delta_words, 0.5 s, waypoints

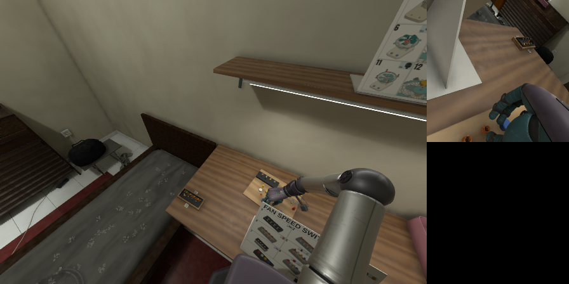R 340 846 358, 0 100 0, -100 0 4, 16, tips 15 31 124, 24 62 126, 7 62 126, -10 40 66, -21 39 59. Base. Camera 895, 0 69 73, 100 0 0

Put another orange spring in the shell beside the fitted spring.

R right 1 down 25 near 2 open 1t500500500i500499500m500500500r500500500l501500499 B500500500
